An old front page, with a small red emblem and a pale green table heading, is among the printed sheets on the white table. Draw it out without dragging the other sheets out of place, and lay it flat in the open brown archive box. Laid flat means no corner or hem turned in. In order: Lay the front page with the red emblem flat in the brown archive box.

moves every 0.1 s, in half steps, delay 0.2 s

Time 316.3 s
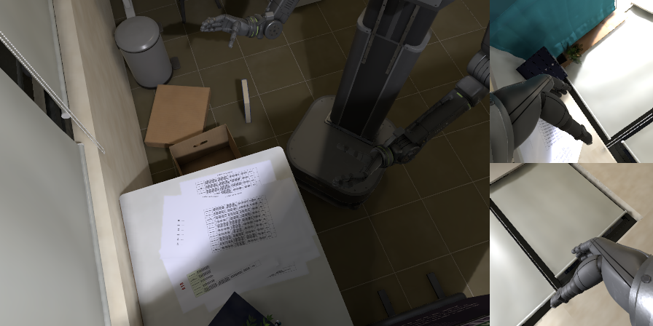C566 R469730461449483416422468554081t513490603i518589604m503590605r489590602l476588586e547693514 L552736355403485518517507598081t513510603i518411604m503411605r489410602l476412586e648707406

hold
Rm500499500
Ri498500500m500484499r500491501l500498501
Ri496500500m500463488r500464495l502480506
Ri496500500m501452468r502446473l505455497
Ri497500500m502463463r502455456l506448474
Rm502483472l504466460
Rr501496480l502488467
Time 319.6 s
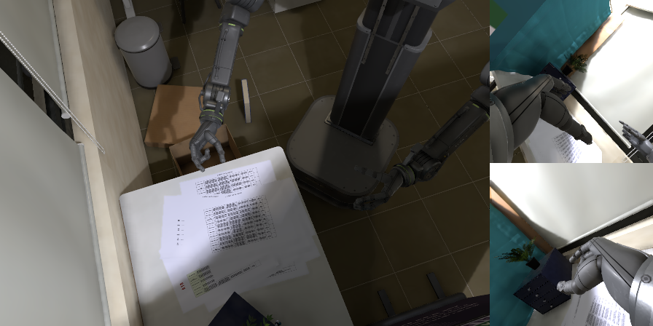C566 R469725352544510411411497455028t512512605i513567606m505536562r492534556l482533550e492692465 L562735339401495513512517598081t513510603i518411604m503411605r489410602l476412586e653704399

R518392395538496515500 L515494481495498497500
R522384405539500519500 L515494481495498497500
R525378411540504522500 L516494483
R526374414540506522500e481424407 L516494483497498497500
R524374415540506522500 L514496483497498497500
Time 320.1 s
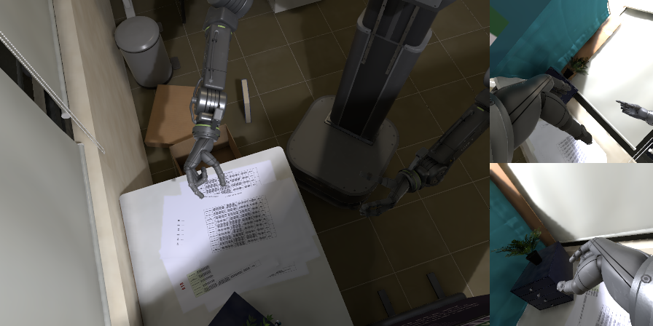C566 R472705327547536420413502450028t512512605i513567606m505536562r492534556l482533550e483681449 L565735335401497512512520597081t513510603i518411604m503411605r489410602l476412586e655703396

R524374415540506522500 L512496484497498497500
R524374415540506524500 L511496486497498497500
R526374416540506524500 L511496488497498497500
R526374416540506524500 L511494488496498499500
R527380420538506521500 L511494488496498499500
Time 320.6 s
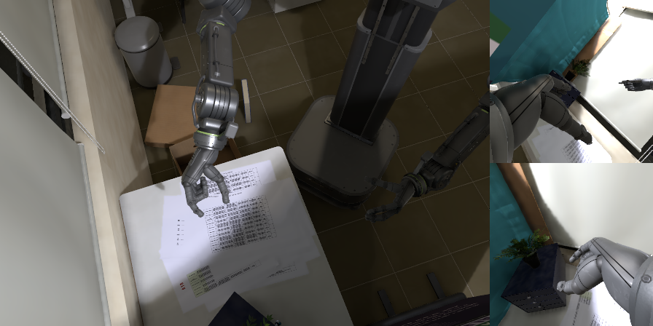C566 R476681309536563432411501454028t512512605i513567606m505536562r492534556l482533550e482664428 L568734331401500511511522597081t513510603i518411604m503411605r489410602l476412586e656702395

R526388426535506518500 L511496490
R521416447525504514500 L508496494
R515448473 L505498497
R506478491507502506500
hold
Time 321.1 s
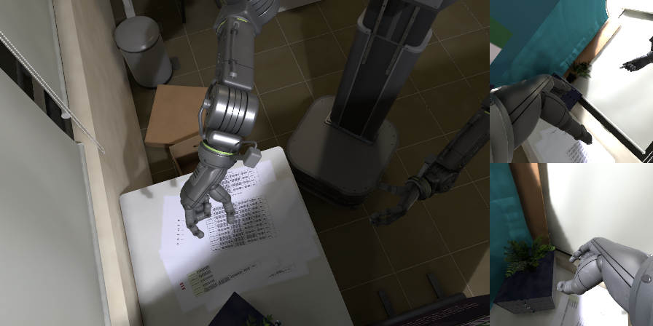C566 R481660294525582448410500457028t512512605i513567606m505536562r492534556l482533550e497640404 L570733329401500510510524597081t513510603i518411604m503411605r489410602l476412586e657702394

hold
hold
hold
hold
hold
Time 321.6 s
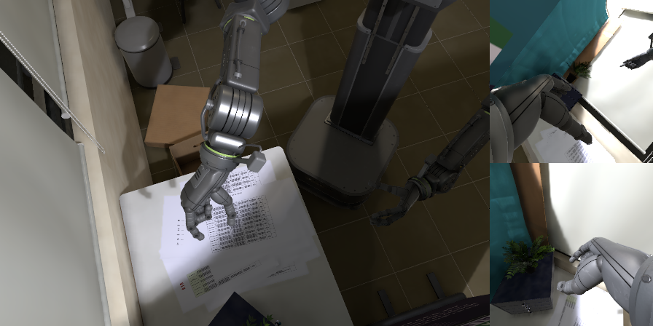C566 R481659293523583449409500458028t512512605i513567606m505536562r492534556l482533550e501636401 L570733329401501510510524597081t513510603i518411604m503411605r489410602l476412586e657702394

R500498508 L501496504
R500498510
hold
L499498504
hold
hold
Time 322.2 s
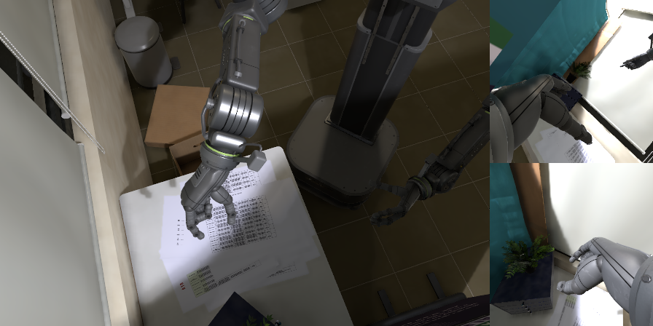C566 R481659294523583449409500458028t512512605i513567606m505536562r492534556l482533550e501637401 L570733329401500510510524597081t513510603i518411604m503411605r489410602l476412586e657702394

L500500502
R501506504e500502498 L500506502e498510501
R501516506e500514498 L500516502e498520501
R501528506e502528499 L500528502e498532501
R499540504e502540499 L500540502e498542500
R499552504e505550497 L500552502e496552499
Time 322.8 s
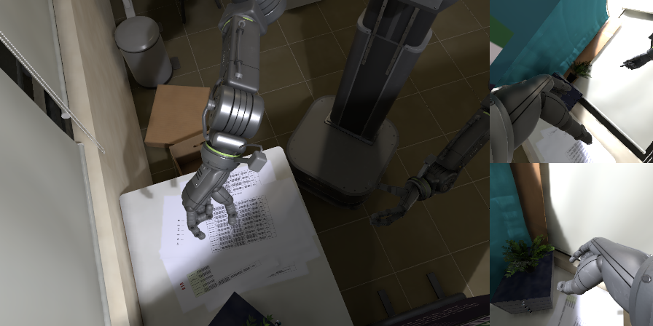C566 R481661294523583449409500458028t512512605i513567606m505536562r492534556l482533550e500637401 L570735329401500510510524597081t513510603i518411604m503411605r489410602l476412586e657703394

R501562504e502558499 L501562502e494558499
R501566504e502562499 L501566502e492560498
R501562504e502560499 L500562502e495558497
R499560504e505560497 L499560504e495558497
R501554504e505556497 L499556504e499556498
